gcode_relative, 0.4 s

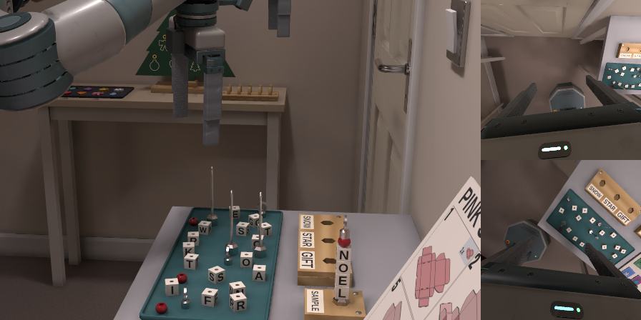R 506 -344 194, -2 11 -99, 34 -94 -11, 128. L 691 -3 313, 0 0 -100, 0 -100 0, 128. Camera 485 -1440 468, 8 95 -29, 100 -9 0

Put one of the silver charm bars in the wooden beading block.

T1 G91 G1 X16.9 Y12.3 Z10.7 A-3.6 B-0.7 C2.9 S128.0
